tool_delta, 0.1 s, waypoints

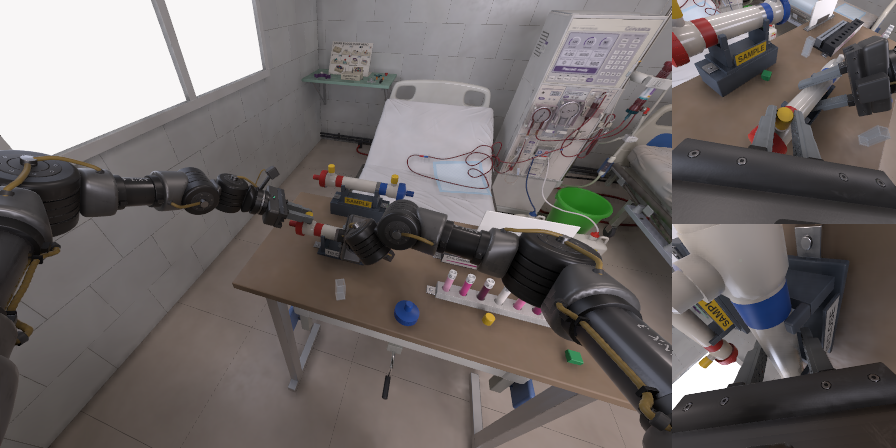R 25 516 530, -20 65 74, -23 70 -68, 42. L -79 461 559, 84 50 20, 22 2 -97, 20. Base. Camera 576, 0 66 75, 100 0 0

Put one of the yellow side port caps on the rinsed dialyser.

R502503503499500500512 L500500500500501500534 B500500501
